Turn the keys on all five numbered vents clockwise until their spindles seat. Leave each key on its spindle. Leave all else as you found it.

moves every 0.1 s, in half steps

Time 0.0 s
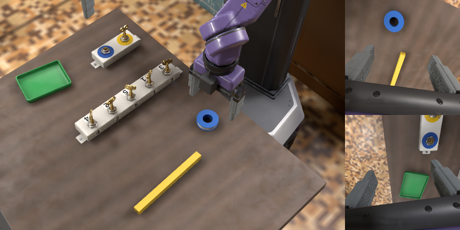C555 R441728490499600500579500438094e450652571 L524731418500600500578500438094e577634468

L500500500500500500460
L492500514500506500460
L480500534500518500460
L463502565500526500466
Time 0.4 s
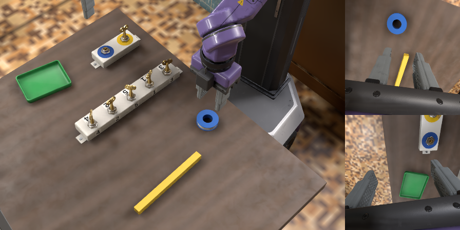C555 R441728490499600500579501438094e450652571 L522731422500600500574500433024e577634469

L449502592500530500500
L440504608500534500500
L435506613500538500500
L435510613500540500500
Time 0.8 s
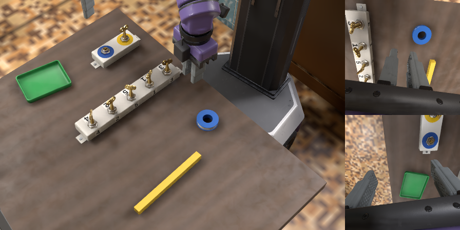C555 R441728490500600500579500438094e450652571 L512732441500600499558499418020e573632476

L437514612500540500500
L440520605502536499500
L447528597503530501500e470516512
L460538571503524501500e475520493
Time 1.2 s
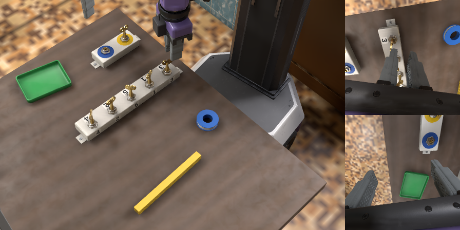C555 R441728490500600500579500438094e450652571 L501736460501600500539500408020e567633482

L476544543501522502500e480522486
L489536518501516502500
L497520506
hold
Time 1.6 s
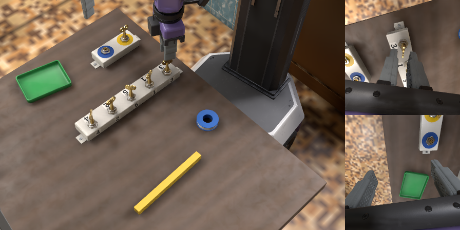C555 R441728490500600500579501438094e450652571 L499742464500600500530500405020e564636480

L500500500500500500500
L500498500
hold
L500500500
L499508498
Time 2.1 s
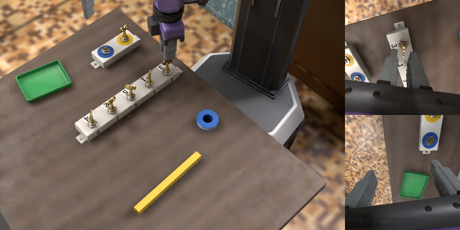C555 R441728490500600500579500438094e450652571 L499742464500600500530500405020e564636480

L498522497500498500500
L497534495500496500500
L496542493500496500500
L496540493500496500500e487522482
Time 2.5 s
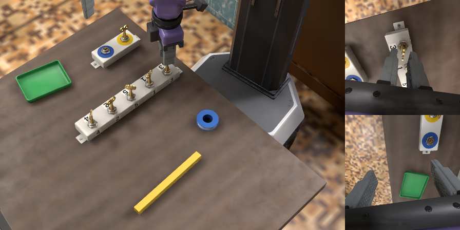C555 R441728490499600500579500438094e450652571 L499747463500600500532500405020e562639479

L498534497e492520477
L500522500e496514481
hold
hold
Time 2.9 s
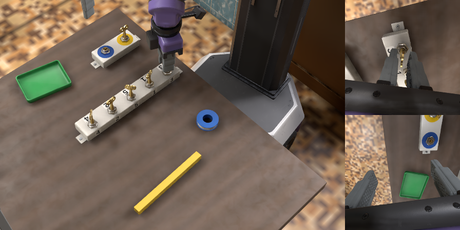C555 R441728490499600500579501438094e450652571 L498752462500600500533500406020e560642476

hold
L503494501
L504488502500502500500
hold
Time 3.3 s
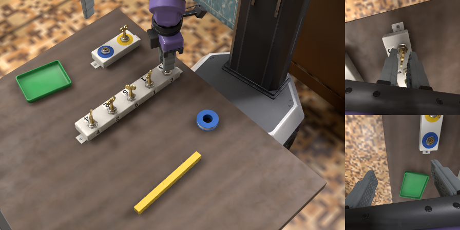C555 R441728490500600500579500438094e450652571 L499751463500600500533500406020e561641477

L501494502
hold
hold
L500500500500536500487
L502500499500574500500
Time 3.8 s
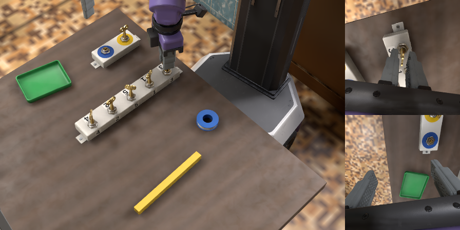C555 R441728490500600500579500438094e450652571 L499750463500600500528500404006e562641476

L502500499500608500500
L502500499500622500500
L502500499500628500500
L502500499500628500500
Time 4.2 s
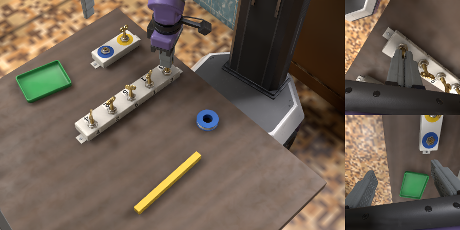C555 R441728490500600500579500438094e450652571 L499750463500600500457500410006e565644467

L500500500500628500500
L500500500501628502500e526536444
L500500500501630502500
L500500500501630502500
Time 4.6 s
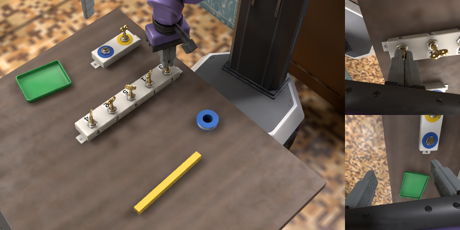C555 R441728490500600500579500438094e450652571 L499750463500600500405500470006e569650458

L500500500500630500500
L500500500500628500500e519546457
L500500500500628500500
L502502499500628500500
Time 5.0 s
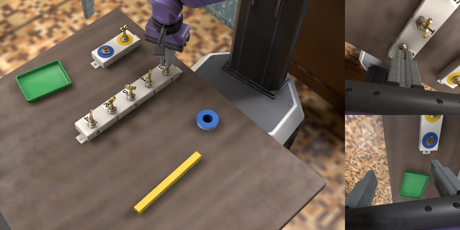C555 R441728490500600500579500438094e450652571 L499750463500600500413500549004e573658450

L500502500500602500500
L500500500500558500500
hold
hold
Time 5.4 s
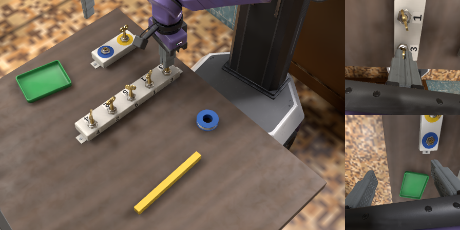C555 R441728490500600500579500438094e450652571 L499750463500600500443500582004e574662447

hold
L500500500500534500500
L500502500500568500500
L500502500500580500500
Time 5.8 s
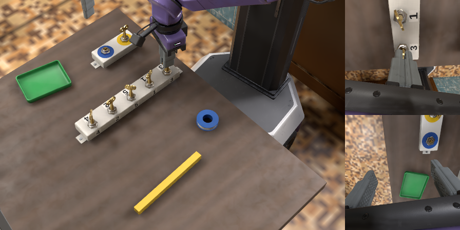C555 R441728490500600500579500438094e450652571 L499750463500600500460500591004e575663446

L500502500500564500500
L502502499500538500500
hold
hold
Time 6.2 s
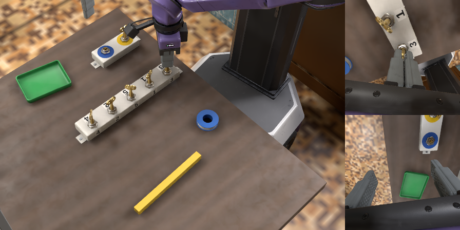C555 R441728490500600500579500438094e450652571 L499750463500600500487500599006e575666445

hold
L502502499502474499514e498498501
L500500500502444499500
L500488500500416500500
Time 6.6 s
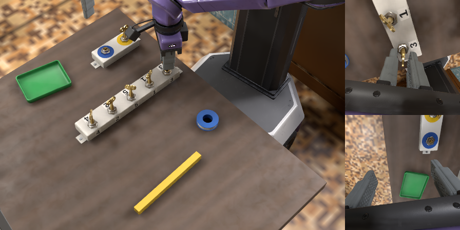C555 R441728490499600500579500438094e450652571 L499750463500600500474500596020e575665445

L500476500500400500500e497456523
L498470501500386500500e495450528
L496478498500374500500e490454531
L492488493500368500500
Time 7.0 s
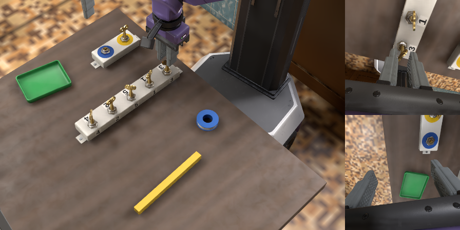C555 R441728490499600500579501438094e450652571 L498746463500600500418499558020e574657450

L489496488499366498500
L484498484500368500500
L480498481500368500500
L479498480500368500500
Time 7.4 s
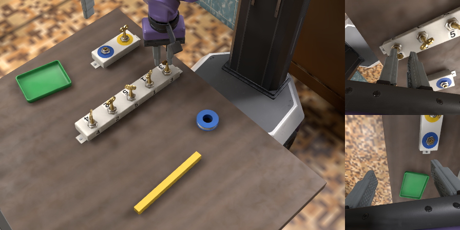C555 R441728490500600500579501438094e450652571 L496746460500600500403500477020e569650458

L479500480500366500500e467486542
L476500479500366500500e467490539
L476500479500366500500e466494540
L479498480500368500500e465496543
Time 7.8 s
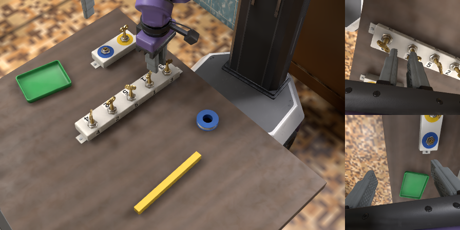C555 R441728490499600500579501438094e450652571 L492746456500600500453500412020e563648466

L480500481500368500500e467498544
L484500484500368500500e469500543
L486500487500368500500e477504529
L491506492500376500500e487508510
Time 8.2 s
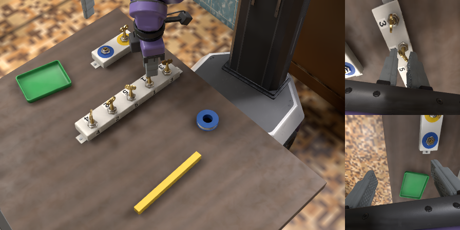C555 R441728490499600500579501438094e450652571 L488746453500600500534500406020e558648473

L495514496500388500500e493512495
L499524498500412500500e493514492
L502526499500438500500e492512498
L500520500500466500500e494508501
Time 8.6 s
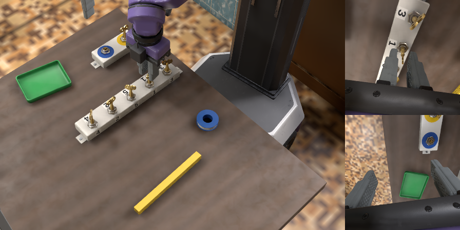C555 R441728490499600500579501438094e450652571 L488749453500600500581500441020e556650472

Le497504502
hold
hold
hold
L502496499500496500500
